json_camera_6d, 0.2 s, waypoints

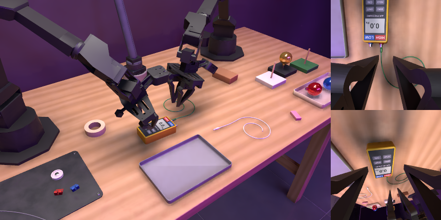R -56 25 791, 28 51 81, -54 -61 57, 66. L 37 -27 864, -20 88 42, -49 -46 74, 26. Camera 564, 0 -80 -60
{"right": {"position": [-0.056, 0.025, 0.791], "rotation": [-0.791, 0.602, -0.108, -0.544, -0.612, 0.574], "gripper": 0.066}, "left": {"position": [0.037, -0.027, 0.864], "rotation": [-0.850, 0.060, -0.523, -0.488, -0.463, 0.740], "gripper": 0.026}}

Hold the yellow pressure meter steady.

{"right": {"position": [-0.056, 0.033, 0.797], "rotation": [-0.794, 0.598, -0.111, -0.541, -0.611, 0.579], "gripper": 0.066}, "left": {"position": [0.037, -0.016, 0.873], "rotation": [-0.855, 0.060, -0.516, -0.482, -0.463, 0.744], "gripper": 0.026}}
